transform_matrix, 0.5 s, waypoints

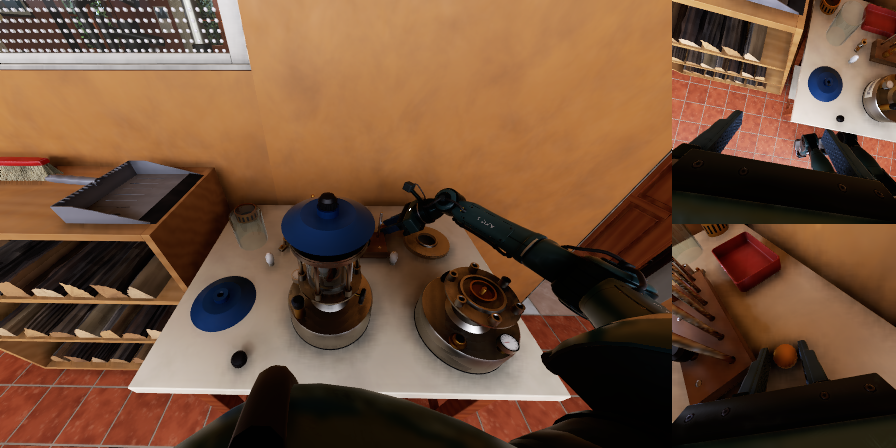R 607 -301 19, 48 55 -69, 76 -65 0, 39. L 320 379 291, 41 -11 -91, -26 -97 0, 110. Base. Camera 112 -20 490, 75 -18 -64, -23 -97 0
right matrix: 0.447 0.757 0.476 0.607 0.523 -0.653 0.548 -0.301 0.726 0.004 -0.688 0.019; gripper: 0.039
left matrix: 0.875 -0.261 0.407 0.320 -0.237 -0.965 -0.110 0.379 0.421 0.000 -0.907 0.291; gripper: 0.110
base: 0.000 0.000 0.000

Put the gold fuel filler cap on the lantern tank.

right matrix: 0.447 0.757 0.476 0.607 0.523 -0.653 0.548 -0.301 0.726 0.004 -0.688 0.023; gripper: 0.019
